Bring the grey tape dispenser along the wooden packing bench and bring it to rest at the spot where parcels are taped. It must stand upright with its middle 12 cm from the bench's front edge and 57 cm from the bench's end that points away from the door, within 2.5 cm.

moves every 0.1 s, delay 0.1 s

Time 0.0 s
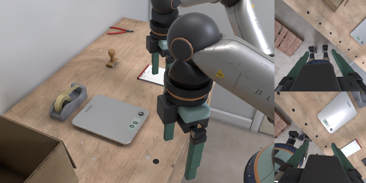C539 R516618406500600501468499595080e569571453 L517603332501600501468500595080e573567294

hold
R496502504498499502500
R490505511495497506500
R481509520491495510500
R472512527488493514500
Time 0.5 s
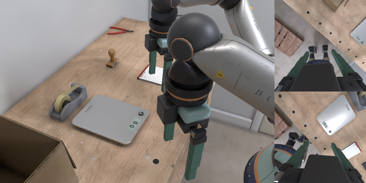C539 R513620410494600495465502594080e570575456 L517603332501600501468500595080e573567294

R470513526488492515500
R473512520490493513500
R477509516493494510500
R477509516494495509500e496537508
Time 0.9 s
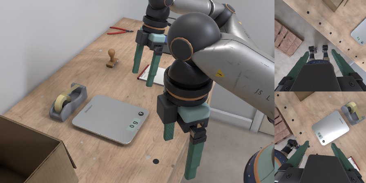C539 R502624419478595479455510589080e569598468 L517603332501600501468500595080e573567294

R472511518493493511500e505518505
R461514523491491514500e511506504
R452516526491490515500
R446519525492489515500
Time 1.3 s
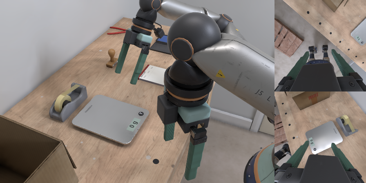C539 R486629429464585462442512581080e570608470 L518603332501600501468500595080e573567294

R444520520495489513500
R443519516498489512500
R445519511500490509500
R449518506502492507500
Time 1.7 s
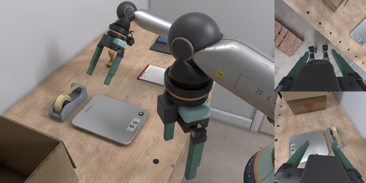C539 R463637438456574449428505569080e556622466 L517603332501600501468500595080e573567294

R456515502503494505500
R463511501504495504500
R471509500504496503500
R480506500503497502500
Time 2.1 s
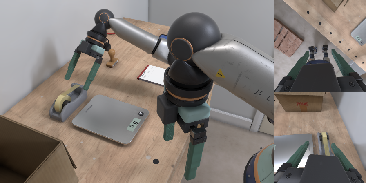C539 R445643439456573448422497562080e535626451 L517603332501600501468500595080e573567294

R489504501502499500500
R495502500
hold
hold
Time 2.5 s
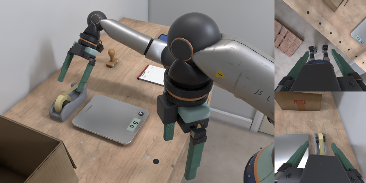C539 R440645439457574449420495560080e529621444 L517603332501600501468500595080e573567294

hold
R498509499
R496518498500501500500
R493528495500502500500
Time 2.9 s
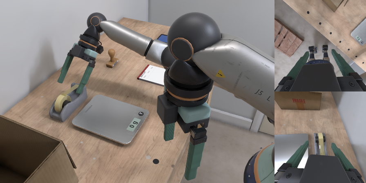C539 R440647439456574449421495561080e529622444 L517603332501600501468500595080e573567294

R491533494500502500500
R491532492
R491527491500501501500
R493519492
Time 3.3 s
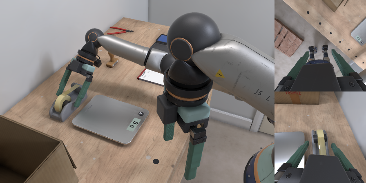C539 R436660436455574450422495563080e529628443 L517603332501600501468500595080e573567294

R496511495
R498505498
hold
hold
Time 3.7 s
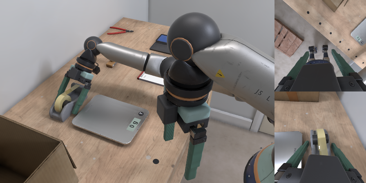C539 R435665434455574450422495563080e528631441 L517603332501600501468500595080e573567294

R500500500500500500460
R500500500500500500460
R500500500500500500460
R500500499500500499460
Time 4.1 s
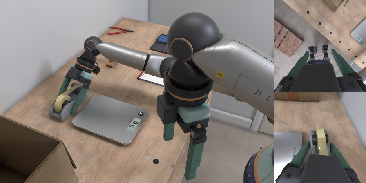C539 R435664434455574450422494563068e528631441 L517603332501600501468500595080e573567294

R499502499500501499490
R498502500500501500490
R497503501500502501490
R497503501501502501490
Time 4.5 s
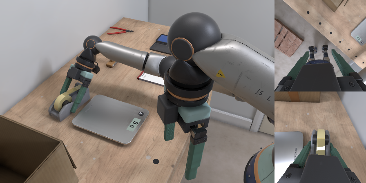C539 R435664434456574449421496562059e528630440 L518603332501600501468500595080e573567294

R498503501501502500490
hold
hold
R498492500500501500500
R500481497500501499500
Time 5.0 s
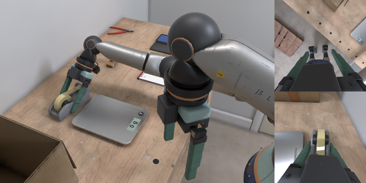C539 R435664434456574449422496562059e528630441 L518603332501600501468500595080e573567294

R506466489499501498500e505492508
R515460482498502498500
R520471474498502499500
R523488469499502499500
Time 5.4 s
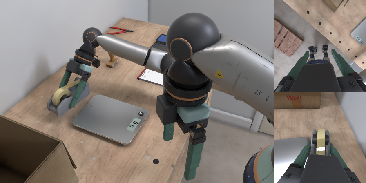C539 R437653430457575450423499564059e530629444 L517603332501600501468500595080e573567294

R525497465499502500500
R529498460499503500500
R532498455499504500500
R534498453499503500500
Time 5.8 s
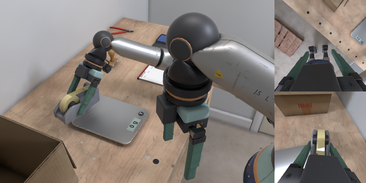C539 R448651415455575451426500567059e540634453 L517603332501600501468500595080e573567294

R534498453500503500500
R533498453500503500500
R532498453499503501500
R533498453499503500500e497501497
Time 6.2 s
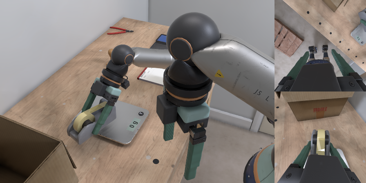C539 R462651394453575453430500571059e545635458 L517603332501600501468500595080e573567294

R533500454500503500500
R531505455500503500500
R528512461
R521516471499501500500
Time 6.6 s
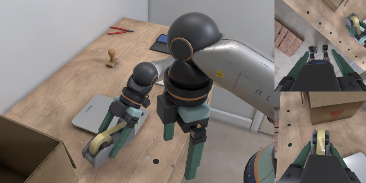C539 R475652376450574455433500574059e542637455 L517603332501600501468500595080e573567294

R516519479
R510516486
R506510492500500500500
R503504497
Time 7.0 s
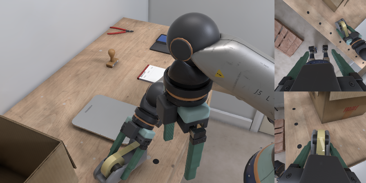C539 R483660365450574456434500575059e540642451 L517604332501600501468500595080e573567294

hold
hold
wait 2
R501500500
R500502500
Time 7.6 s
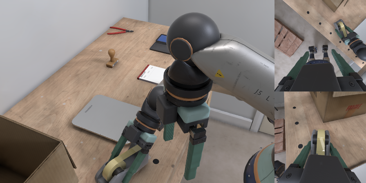C539 R484662363450574456434500575059e540643451 L517603332501600501468500595080e573567294

R500504500
R501504501
R501505501
R501504501
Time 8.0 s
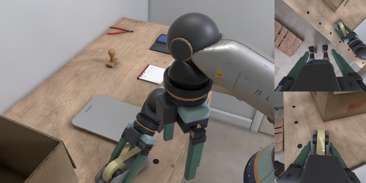C539 R484664363450574456434500575059e541644451 L517603332501600501468500595080e573567294

R501498500
hold
hold
hold
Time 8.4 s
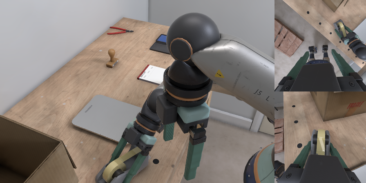C539 R484664363450574456434501575059e541644451 L517604332501600501468500595080e573567294

hold
hold
R500500500500500500522
hold
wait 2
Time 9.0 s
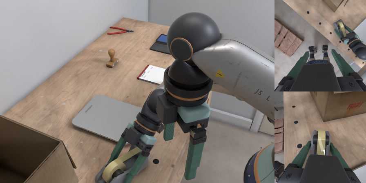C539 R484664363449574455434500575068e541644451 L517603332501600501468500595080e573567294

hold
hold
R501499500
R502489502
R504477504
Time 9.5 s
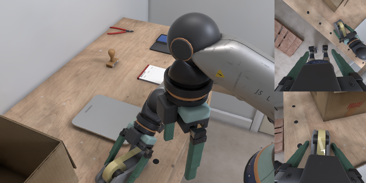C539 R484664363450574456434500575080e541644451 L517603332501600501468500595080e573567294

R508465507
R511457509
R512458511
R512465511
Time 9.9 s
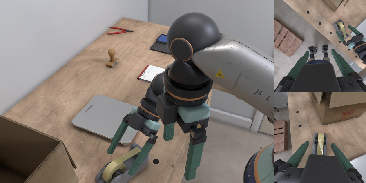C539 R487653365449574456434500575080e540638452 L517603332501600501468500595080e573567294

R510475508
R506483505
R503492503
R501498501
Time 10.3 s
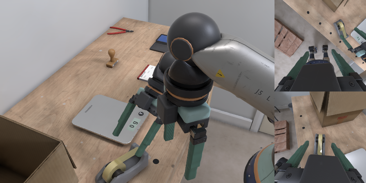C539 R491639369449574456434500575080e539634453 L517603332501600501468500595080e573567294

R500500500
hold
hold
hold
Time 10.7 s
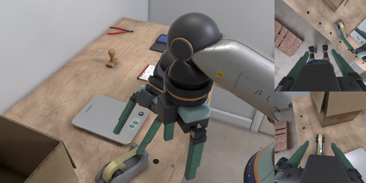C539 R492638370450574456434500575080e539633453 L517603332501600501468500595080e573567294

hold
hold
hold
hold
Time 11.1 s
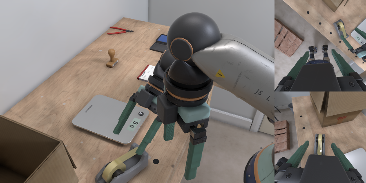C539 R492638370450574456434500575080e539633453 L517603332501600501468500595080e573567294

done
